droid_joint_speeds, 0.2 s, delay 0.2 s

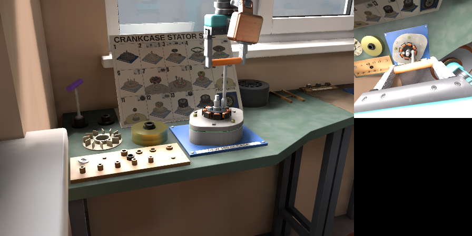R joints 19 -2 99 0 83 -137, 608 -190 220, -1 0 -100, -88 -47 1, 89. Base. Camera 611 691 396, 14 -92 -36, -99 -14 -1

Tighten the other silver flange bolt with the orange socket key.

[0.00, -0.01, 0.01, 0.00, -0.02, 0.26, 0.28, 0.000, 0.000, 0.00]
